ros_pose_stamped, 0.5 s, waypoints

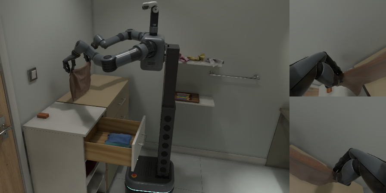R 629 -175 1230, 0 0 -100, 98 -19 0, 2, tips 15 33 124, 24 51 125, 6 52 125, -13 48 121. L 658 160 1232, 0 0 -100, -100 -2 0, 1, tips 16 -34 124, 24 -52 125, 6 -51 125, -13 -48 121. Base. Camera -31 1776 1735, 6 -92 -38, -99 -9 5
right_pose: {position: {x: 0.6288, y: -0.1751, z: 1.2298}, orientation: {x: -0.772, y: -0.635, z: 0.000, w: 0.002}}
right_gripper: {position: 0.0019}
right_thumb: {thumb_x: 0.0155, thumb_y: 0.0328, thumb_z: 0.1237}
right_index: {index_x: 0.0238, index_y: 0.0505, index_z: 0.1247}
right_middle: {middle_x: 0.0056, middle_y: 0.0517, middle_z: 0.1247}
right_ring: {ring_x: -0.0127, ring_y: 0.0484, ring_z: 0.1211}
left_pose: {position: {x: 0.6584, y: 0.1600, z: 1.2317}, orientation: {x: 0.715, y: -0.699, z: 0.002, w: 0.002}}
left_gripper: {position: 0.0013}
left_thumb: {thumb_x: 0.0164, thumb_y: -0.0338, thumb_z: 0.1242}
left_index: {index_x: 0.0239, index_y: -0.0522, index_z: 0.1255}
left_middle: {middle_x: 0.0056, middle_y: -0.0509, middle_z: 0.1246}
left_ring: {ring_x: -0.0126, ring_y: -0.0475, ring_z: 0.1213}
base: {forward: 0.0000, left: 0.0000, turn_left: 0.000}

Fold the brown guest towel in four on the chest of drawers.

right_pose: {position: {x: 0.5840, y: -0.1714, z: 1.1864}, orientation: {x: -0.772, y: -0.635, z: 0.000, w: 0.002}}
right_gripper: {position: 0.0000}
right_thumb: {thumb_x: 0.0192, thumb_y: 0.0546, thumb_z: 0.1161}
right_index: {index_x: 0.0228, index_y: 0.0390, index_z: 0.1198}
right_middle: {middle_x: 0.0056, middle_y: 0.0453, middle_z: 0.1216}
right_ring: {ring_x: -0.0122, ring_y: 0.0478, ring_z: 0.1208}
left_pose: {position: {x: 0.6132, y: 0.1642, z: 1.1893}, orientation: {x: 0.715, y: -0.699, z: 0.002, w: 0.001}}
left_gripper: {position: 0.0000}
left_thumb: {thumb_x: 0.0191, thumb_y: -0.0576, thumb_z: 0.1155}
left_index: {index_x: 0.0229, index_y: -0.0375, index_z: 0.1195}
left_middle: {middle_x: 0.0056, middle_y: -0.0454, middle_z: 0.1218}
left_ring: {ring_x: -0.0129, ring_y: -0.0477, ring_z: 0.1212}
base: {forward: 0.0001, left: 0.0000, turn_left: 0.000}
